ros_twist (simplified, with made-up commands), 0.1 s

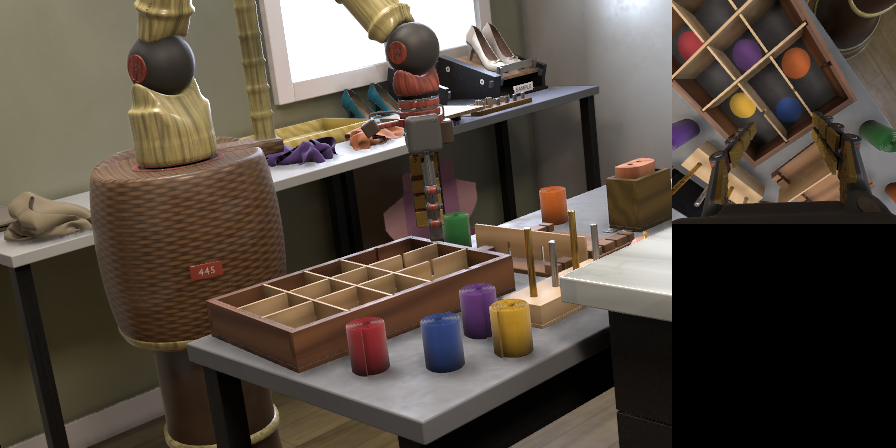R 541 333 107, 0 0 -100, -96 27 0, 90. Camera 2051 -202 498, -95 24 -23, 27 95 -14

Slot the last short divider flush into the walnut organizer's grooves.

twist: {linear: {x: -0.037, y: 0.126, z: -0.003}, angular: {x: 0.03, y: -0.08, z: -0.71}}
gripper: {position: 0.050}
